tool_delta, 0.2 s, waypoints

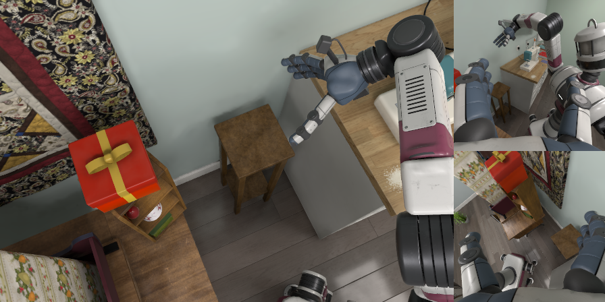R 125 670 343, -76 64 -11, 7 25 96, 126, tips 0 -93 134, 23 91 136, 0 91 136, -23 91 136. L -29 572 -159, 65 12 75, 76 -3 -65, 126, tips 0 76 145, 23 -74 147, 0 -74 147, -23 -74 147. Camera 1278, 0 94 34, 100 0 0

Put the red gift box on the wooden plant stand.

R514499554506507485500t500500500i500500501m500500501r500500501 L500500500500500500500
